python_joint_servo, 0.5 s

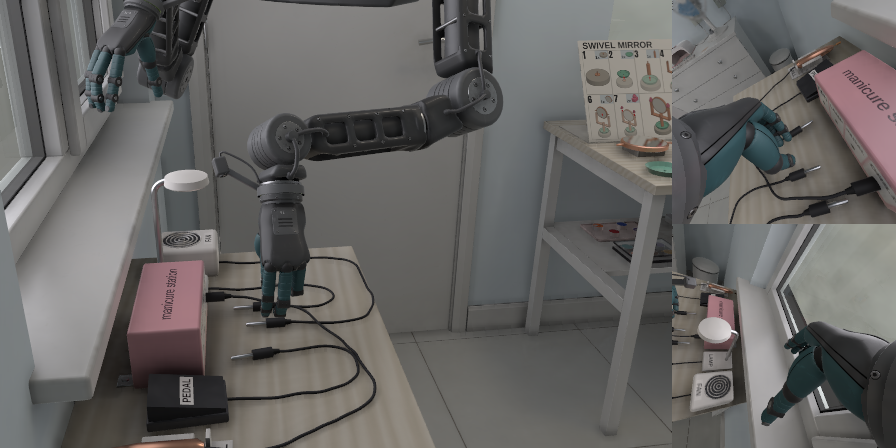R joints 11 19 -26 135 4 -103 33, 438 -140 295, 0 0 -100, 100 0 0, 96, tips 15 -12 123, 21 106 124, 4 106 125, -13 107 122. L joints 20 18 -34 85 0 -80 77, 558 194 65, -5 -17 -98, -73 -67 15, 21, tips 15 -29 124, 24 -66 126, 6 -65 125, -10 -40 66. Torso joints 457. Camera 1265 671 539, -82 -43 -39, -47 88 1
right.servo_j([0.198, 0.333, -0.455, 2.350, 0.076, -1.804, 0.570])
right.gripper.move(0.096)
right.move_thumb(0.015, -0.012, 0.123)
right.move_index(0.021, 0.106, 0.124)
right.move_middle(0.004, 0.106, 0.125)
right.move_ring(-0.013, 0.107, 0.122)
left.servo_j([0.347, 0.321, -0.596, 1.489, -0.005, -1.400, 1.342])
left.gripper.move(0.021)
left.move_thumb(0.015, -0.029, 0.124)
left.move_index(0.024, -0.066, 0.126)
left.move_middle(0.006, -0.065, 0.125)
left.move_ring(-0.010, -0.040, 0.066)
torso.move(0.457)

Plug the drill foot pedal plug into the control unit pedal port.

left.servo_j([0.340, 0.359, -0.620, 1.445, -0.148, -1.281, 1.401])
left.gripper.move(0.024)
left.move_thumb(0.015, -0.028, 0.124)
left.move_index(0.024, -0.067, 0.126)
left.move_middle(0.006, -0.067, 0.125)
